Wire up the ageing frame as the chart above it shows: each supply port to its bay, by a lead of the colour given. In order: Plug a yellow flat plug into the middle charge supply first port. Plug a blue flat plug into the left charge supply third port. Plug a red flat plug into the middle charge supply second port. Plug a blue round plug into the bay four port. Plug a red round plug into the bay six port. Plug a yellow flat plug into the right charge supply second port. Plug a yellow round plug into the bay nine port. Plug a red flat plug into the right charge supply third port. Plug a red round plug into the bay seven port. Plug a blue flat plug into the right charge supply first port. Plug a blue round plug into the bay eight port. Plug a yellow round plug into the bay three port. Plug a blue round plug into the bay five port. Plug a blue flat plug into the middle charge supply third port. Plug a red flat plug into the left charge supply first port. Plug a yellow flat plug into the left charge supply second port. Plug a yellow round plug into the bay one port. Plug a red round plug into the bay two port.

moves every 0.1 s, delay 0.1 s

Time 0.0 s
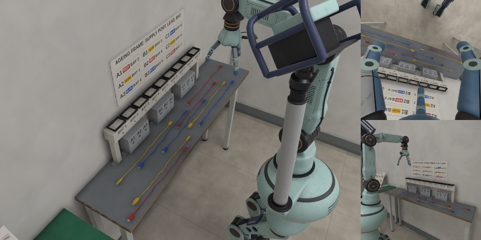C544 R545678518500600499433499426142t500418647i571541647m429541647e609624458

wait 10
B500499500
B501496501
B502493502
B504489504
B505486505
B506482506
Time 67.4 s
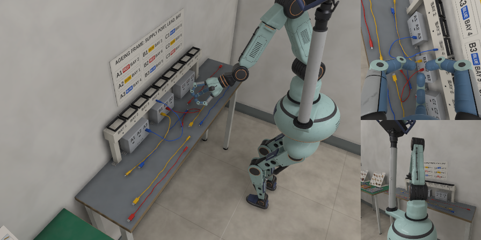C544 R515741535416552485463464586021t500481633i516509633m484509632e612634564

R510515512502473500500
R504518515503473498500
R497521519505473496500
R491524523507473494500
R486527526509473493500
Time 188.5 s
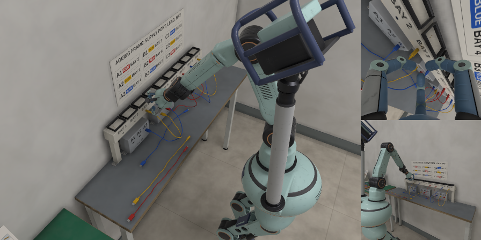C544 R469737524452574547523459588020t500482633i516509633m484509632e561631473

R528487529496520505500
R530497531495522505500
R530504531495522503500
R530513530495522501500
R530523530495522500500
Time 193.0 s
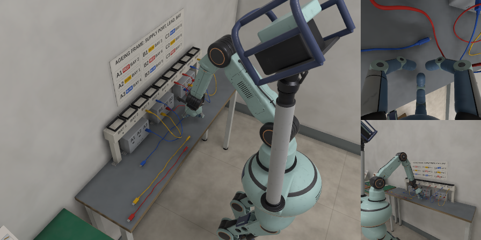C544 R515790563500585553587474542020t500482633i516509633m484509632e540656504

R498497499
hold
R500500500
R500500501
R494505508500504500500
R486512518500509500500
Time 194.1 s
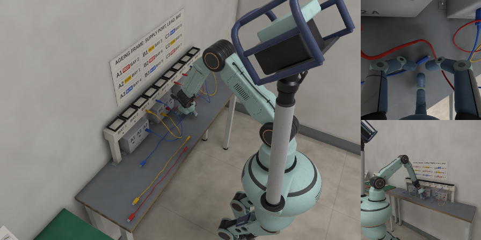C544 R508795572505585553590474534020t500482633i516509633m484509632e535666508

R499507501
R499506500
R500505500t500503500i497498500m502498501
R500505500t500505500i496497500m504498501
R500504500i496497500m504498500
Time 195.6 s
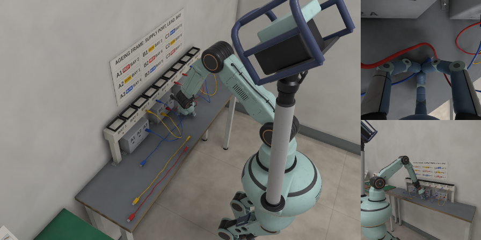C544 R508796572505585553590474534003t500491633i508505630m491506633e535665508

R505491495i496498498m507495494
Rt500506496i496498498m508494494
R500500500i496497498
Rt500507495i495497497m510493493
hold
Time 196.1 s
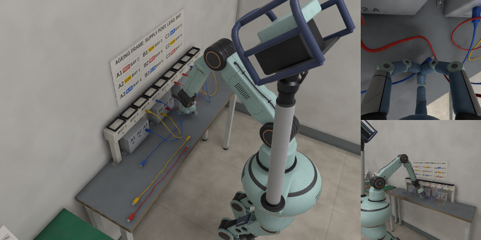C544 R509793570505585553590474534001t500491632i506503629m492506633e536663507

R501494496t500509494i494496495m511492491
R502485492
R504475486t500510493i492495494m512491489
R506466481
R511461477502496500500t500511492i491495493m514491488
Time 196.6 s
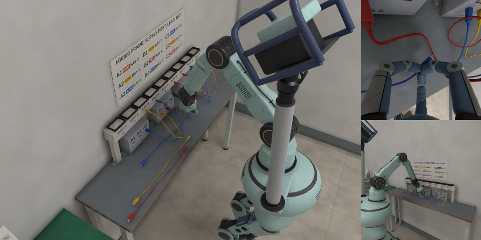C544 R510784565505585553590474534001t500491633i506503630m492506633e541653501

R517459474505490501500i490494492m514490487
R520463476507485502500t500512492m515490487
R521471479508482503500t500512491i489493491m516489486
R518477482507480504500m516489485
R512480486505478505500t500513490i488492489m517488484
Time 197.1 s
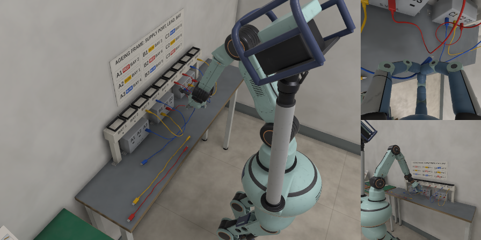C544 R519765553487578561580472553000t500492633i505504630m492506633e558636487

R507482489504477505500i487492489
R498485494502477505500t500514489i486492488m518488483
R490488499500477504500m519487482
R481492505497477503500t500515488i486491487m519487481
R474495510496478501500
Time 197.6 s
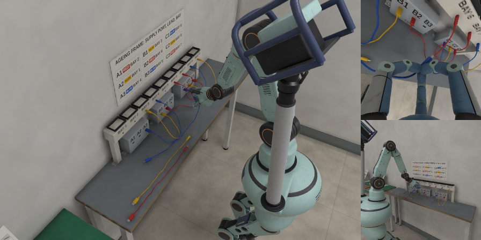C544 R519756549457573554557476578000t500492633i505504630m492506633e567632484

R469498513496479499500
R464500516495479498500
R461501518495480498500
R463501519496484497500
R467501517498489498500
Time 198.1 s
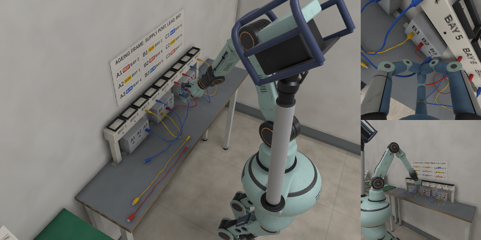C544 R498755557442577524519484597000t500492633i505504630m492506633e562638496

R476501512499494499500t500512491i489493491m516489486
R487500507t500511492i490494492m515490487
R494499503
hold
hold
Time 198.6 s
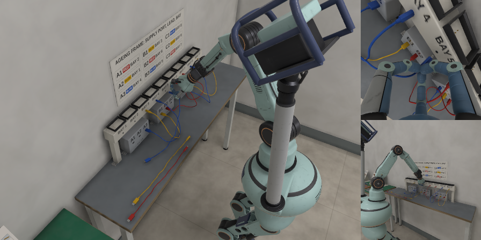C544 R489756561441579519511485598000t500492633i505504630m493506634e558642500

hold
R497500502500501500500
R494500504500502500500
R493500504
R494500503
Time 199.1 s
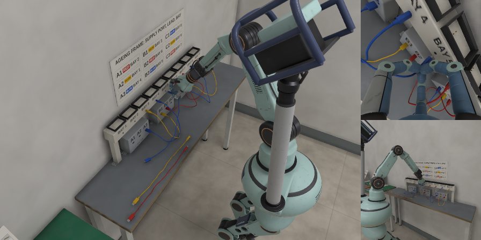C544 R487756562442579520513485598000t500492633i505504630m493506634e557642500

R495500503
R494500504
R493499504t500512491i489493491m516489486
R491500505t500513490i488492489m517488484
R491500505t500515489i486491488m519488482
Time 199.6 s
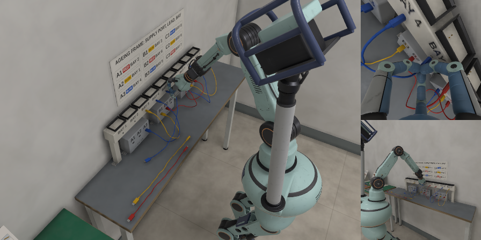C544 R485756564442579520513485598000t500492633i505503630m492506634e556644501

R493500504500500500500t500516488i485491487m520487481
R499500501
R502500499
R503500498i485491486
Rt500515489i486492488m519488483
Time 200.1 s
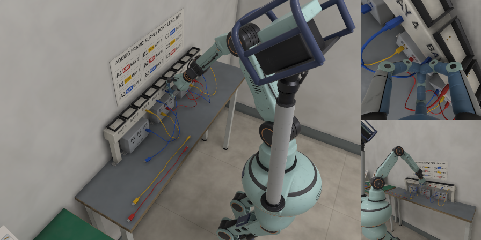C544 R485756564442579520513485598000t500492634i505503631m493506634e556643501

Rt500515488i485491487m520487481
Rt500516487i484490485m520486480
R501500499
Rt500510491i490493490m514490485
Rt500498497i501500498m502497494
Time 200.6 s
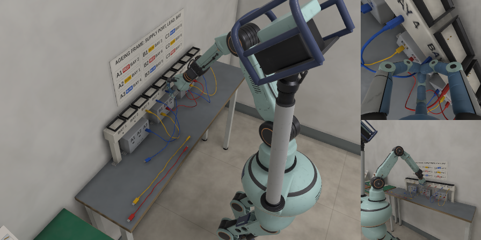C544 R485756564442579520513485598000t500493634i505504631m493506634e556643501

Rt500490498i510505501m492502497
Rt500489499i511506502m491503498
R500499500t500489501m490504501
Rt500496500m495503501
Rm499501501
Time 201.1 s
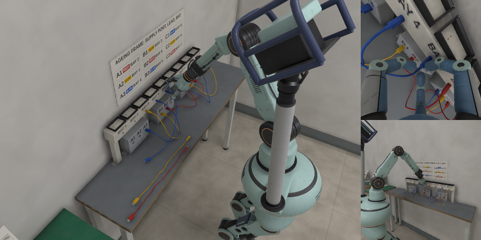C544 R485756564442579520513485598021t500481633i515509632m484509632e556643501

Rt500501500
hold
R500500500
R501499500
R503497499
R505494498
R507491496
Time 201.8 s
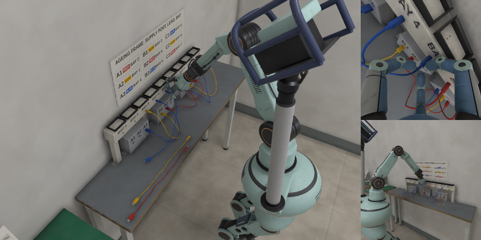C544 R486754564442579520513485598021t500481633i516509633m484509633e557642500

R509485488500496499500
R510477478501491499500
R507474463502484498500
R501474450502476497500
R496480444503472497500
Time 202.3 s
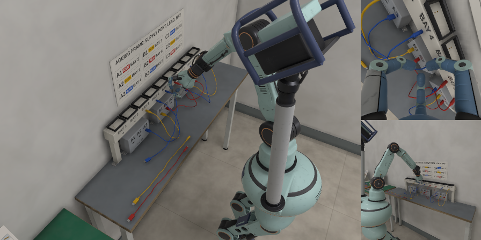C544 R489742548441580508490482598021t500481633i516509633m484509633e565634489

R492486442503471497500
R488494444503471497500
R484501446503470498500
R479511448503469499500
R476521452503470499500
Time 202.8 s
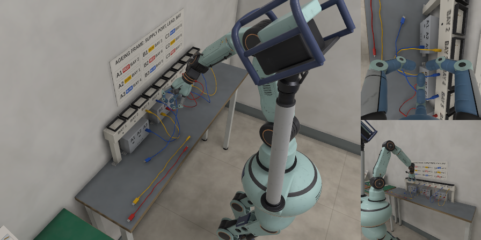C544 R483740519446583485444477580021t500481633i516509633m484509633e566631482

R472529454504471499500
R470536456504472500500
R473544464503477500500
R477551472502482500500
R485549483501490501500
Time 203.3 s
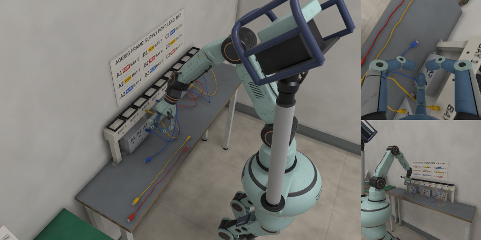C544 R468762495460585466412474539021t500481633i516509633m484509633e544644487

R491548491
R495546496
R496544496
R496534497
R498525498500500500500
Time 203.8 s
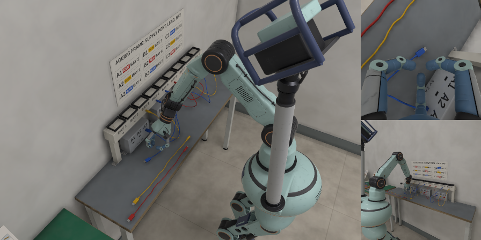C544 R465784492461585465411474536021t500481633i516509633m484509633e532655491

R499512499
hold
hold
R493508494500502500500
R486517488500503500500
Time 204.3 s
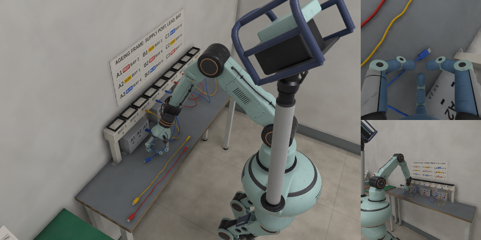C544 R463790490460585465411474537021t500481633i516509633m484509633e528661492

R488519489
R494517494
R498512498
R499506500t500505500i496497500m504497500
R500504500
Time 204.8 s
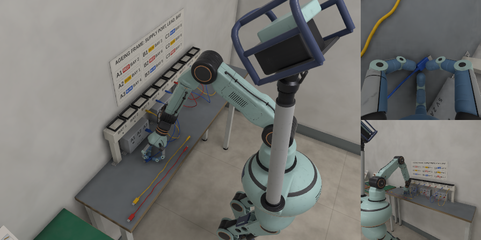C544 R460798487460585466411474538020t500482632i516509633m485509633e523667491

R500504500t500505500i496497500m504497500
R499505500t500504500i495498500m505497500
R498505501t500504500i495498500
Ri495498500m504497500
R498503500t500499501i498499500m500499500
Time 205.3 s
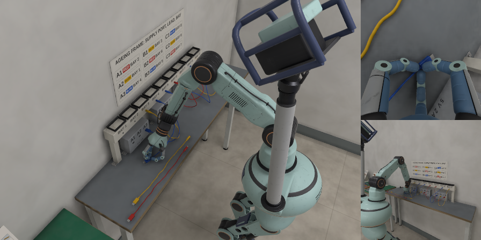C544 R460798487460585466411474539007t500488632i511506633m491506633e523668492

R499501500500500501500t500502498i494497496m504497496
R499497500
R499493500i495498497
R500490500t500503498i497498498m504498497
R500489500m505497497
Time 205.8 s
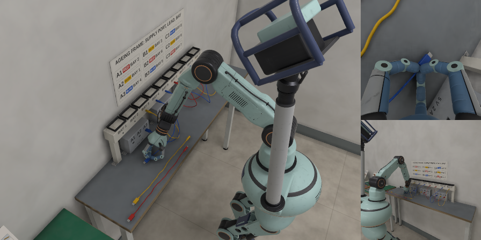C544 R460796487460585466412474539002t500489631i506503630m492505631e524666491

R500489500t500504498i497498498
R500493500i496498498m506496496
Rt500505497i495498497m507496495
Rt500506497m508495495
Ri494497496m509495494
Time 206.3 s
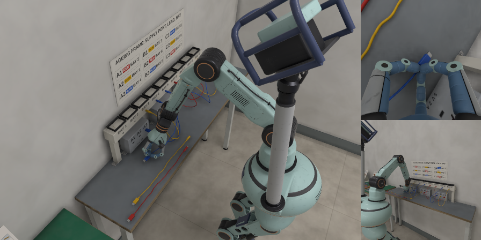C544 R460793487460585466412474539001t500489632i506503630m492505632e525663490

R501499499t500507496i493497495m509494493
R506494496t500507495i492496494m510493492
R512487493
R520479489t500509494i491495493m512492491
R528474488500502500500
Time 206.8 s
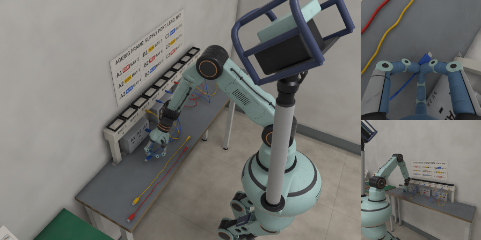C544 R465787484459585466412473539001t500490632i505503630m493505632e529657488

R536474496499506500500i489494492m513492490
R541477508498511501500t500510493i489494491m514491488
R543483522497517501500t500511492i488494490m515491487
R543490532497521501500t500512491i487493489m516490486
R542493538497522502500
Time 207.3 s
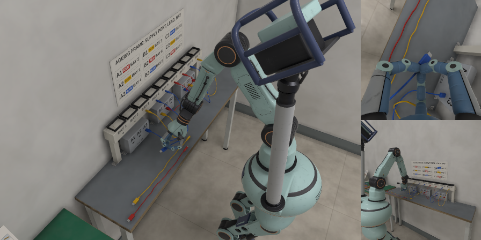C544 R484776489451583473422473557001t500490632i505502631m493505633e543645487

R540494540497523503500t500513491i486492488m517490485
R538495540497523503500
R536495541498523502500t500514489i485492486m518489483
R532496543499523502500t500514489i484491485m519488482
R529497544499523503500
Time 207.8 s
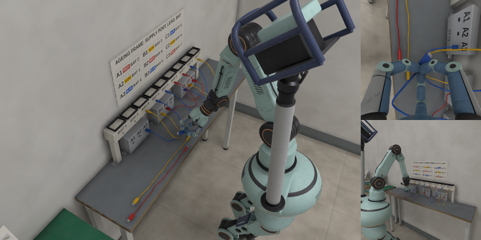C544 R507773515439579496460473587000t500490633i505502631m493505633e558639495

R527498546499524503500
R525498547499524503500
R522499549499524503500
R519500549500523503500
R514502548501521503500
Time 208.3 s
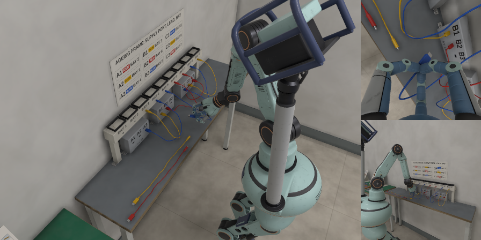C544 R520772541437575522503474597000t500490633i505502631m493505633e565641503

R506504548501520503500
R490509541501514502500
R475514533501508501500
R465516528
R463517523500501500500
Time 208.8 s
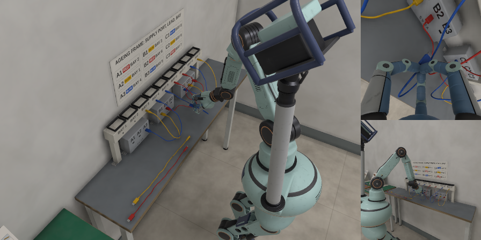C544 R514777563442573536525474593000t500490633i505502631m493505633e559649512

R462517521
R464516519
R469513516
R478509511
R488505505
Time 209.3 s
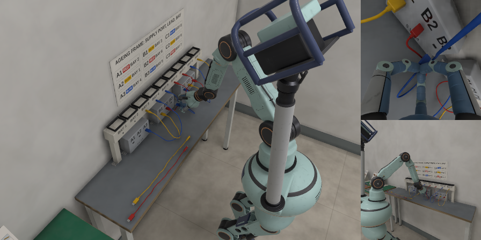C544 R498785572442573536525474593000t500490633i505502631m493505633e551658516

Rt500513490i485492487m518489484
Rt500511492i488494491m515491488
hold
R499500501i488494490
R497499503500499501500
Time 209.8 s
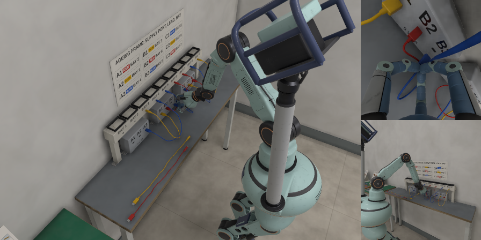C544 R496786573442573536525474593000t500490633i505502631m493505633e549660517

R496499505500498502500
R495500505
R495500504
R494500503
R493500503
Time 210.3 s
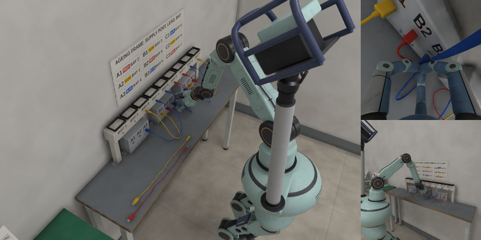C544 R494786575440572535524474594000t500490633i505502631m493505633e549662518

R492500504t500512491i487493489m516490486
R491500505t500513490i486492487m517489484
R491500506t500515489i484491486m519488483
R492499505501499501500t500515488i484491485m520488481
R498500501
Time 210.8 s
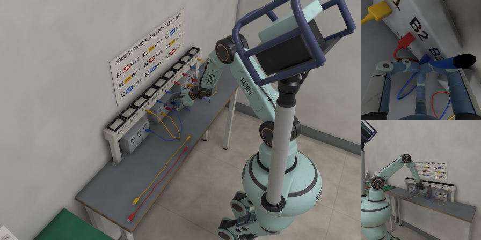C544 R492786576440572535523474594000t500490633i505502631m492505633e548663518

R502500499
R502500499
Rt500514489i485492486m518489483
Rt500513490i486493488m517490485
Rt500514490i485492487m518489484
Rt500514489
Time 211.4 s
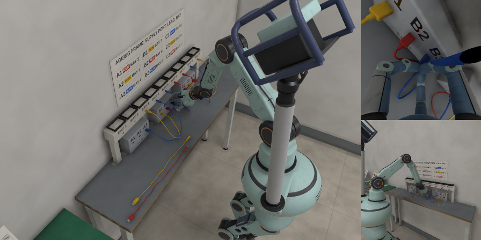C544 R492786576439571535523474594000t500490634i505502632m493505634e549662519

Rt500509492i491495491m512492488
Rt500499497i502502497m501499495
Rt500492500i510507501m492504499
Rt500490501i511507502m490505500
Rt500490501
R499500500t500493500m496502501
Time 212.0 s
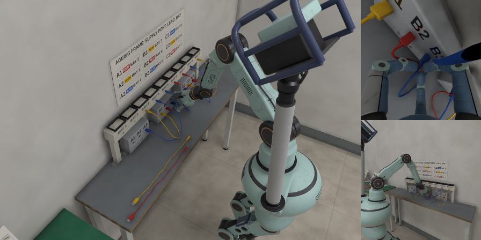C544 R493786576439571535523474594019t500482633i514508632m485509633e549662519

hold
hold
Rt500499500
hold
R501499499t500500501
R504496498t500501501
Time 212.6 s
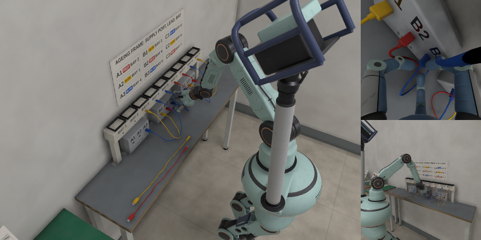C544 R492786576439571535523474594023t500479632i516509633m484509633e549662518

R508491495
R513486492t500501501
R520477489t500501500
R526471486t500501500
R528468484
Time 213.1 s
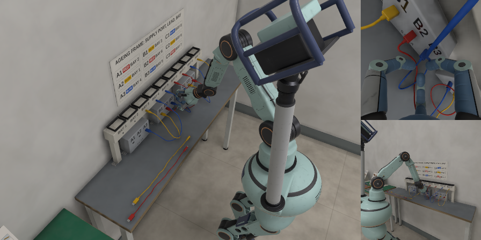C544 R500777572439571535523474594022t500480633i516509633m484509633e555652513

R528469483
R527469483
R526469481500499499500
R517474472500495499500
R506482462499490498500
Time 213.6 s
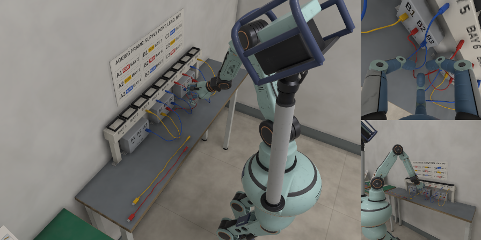C544 R514760561439571535522473594021t500481633i516509633m484509633e567637498

R492491453499484497500
R481500447499480497500
R476505445500479497500
R474505444500479497500
R474505442500478497500
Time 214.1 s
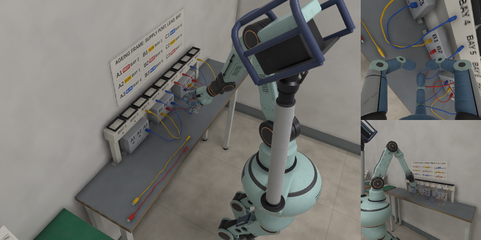C544 R506757534435574514490473596021t500481633i516509633m484509633e567633488

R475505444500479497500
R474505444500479497500
R473505443501478498500
R474504445501478498500
R474504444501478498500
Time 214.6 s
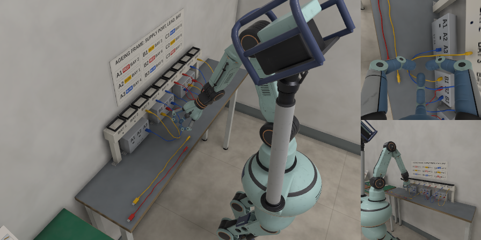C544 R492760502438578490453473584021t500481633i516509633m484509633e561633481

R474505444501479498500
R474505444501479498500
R473505443501478498500
R473504444502479498500
R474504444502479499500
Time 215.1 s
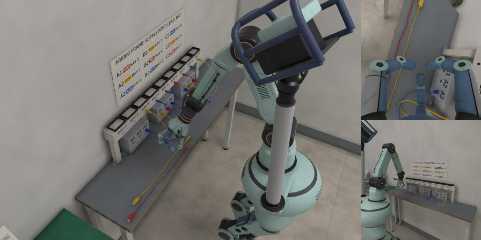C544 R478763471450581470423473557021t500481633i516509633m484509633e551636475

R474504444502479499500
R473504442502478499500
R473505443502479499500
R473509446502481499500
R475514450501484500500
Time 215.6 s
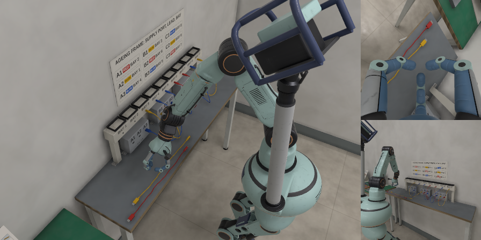C544 R464765440467584458406474522021t500481633i516509633m484509633e537644465

R478524458500489500500
R482533466500494500500
R485537474500498501500
R487536479
R490530484
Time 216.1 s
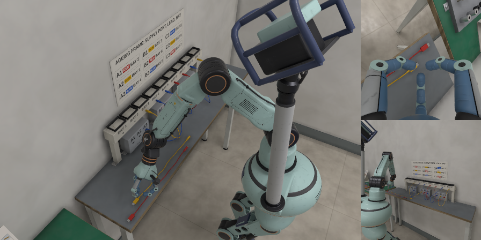C544 R454781421473585455404474508021t500481633i516509633m484509633e522659456

R493521489
R496511495
hold
hold
R500500500
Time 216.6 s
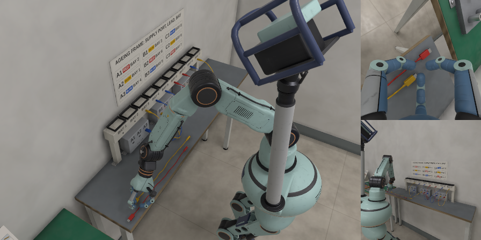C544 R452789417473585455404474508021t500481633i516509633m484509633e518663455

R499502498
R493509491
R488515486500501500500
R490518488
R495517494
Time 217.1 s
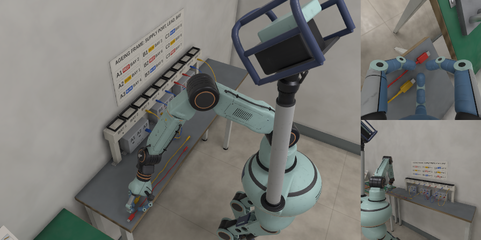C544 R449793413473585455404474509021t500481633i516509633m484509633e516667452

R498512498
R500507499t500505500i495497500m504497500
R500504500
R500504500t500505500m505497500
R499505500t500504500i495497500m505498500
